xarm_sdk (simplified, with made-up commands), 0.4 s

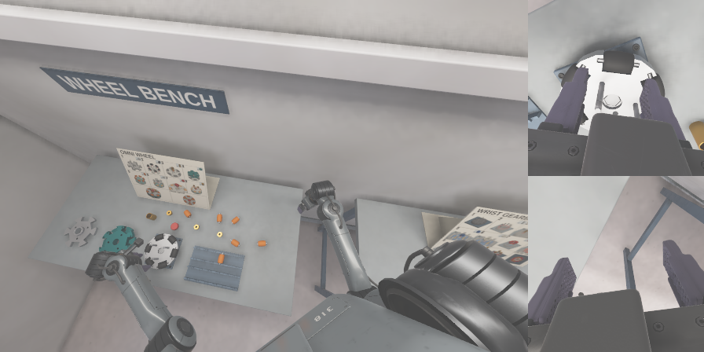R 300 -330 982, 0 0 -100, -3 -100 0, 94. L 459 442 951, 0 0 -100, 96 29 0, 57. Base. Camera 212 -30 1809, 36 -21 -91, -50 -87 0
right.set_servo_cartesian([299.9, -330.3, 982.1, -179.9, -0.2, -1.7])
right.set_gripper_position(850)
left.set_servo_cartesian([458.9, 442.1, 951.1, -180.0, -0.3, 107.1])
left.set_gripper_position(513)
base.move(0.0, 0.0, 0.0)

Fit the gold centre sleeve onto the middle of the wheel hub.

right.set_servo_cartesian([299.7, -330.3, 982.0, -179.9, -0.2, -1.7])
left.set_servo_cartesian([446.3, 424.6, 974.5, -179.9, 0.0, 90.8])
base.move(-0.1, -0.1, 0.0)
